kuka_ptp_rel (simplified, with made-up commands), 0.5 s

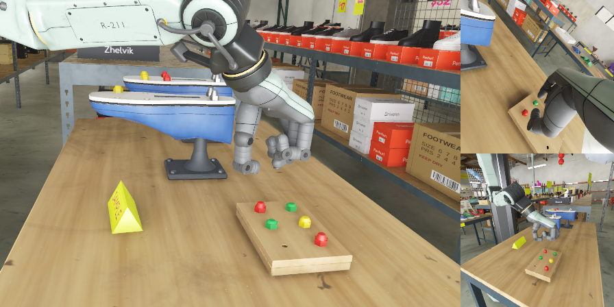R joints -40 24 71 31 -73 -56, 471 471 86, -1 1 -100, -4 100 1, 16, tips 22 31 129, 23 81 130, 8 52 89, -14 49 80. Torso joints 721. Base. Camera 932 64 297, -77 56 -29, 57 82 6

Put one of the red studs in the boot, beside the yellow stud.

PTP_REL {A1 0.53, A2 2.53, A3 -8.96, A4 2.47, A5 2.35, A6 -8.41}
GRIP(16.3)
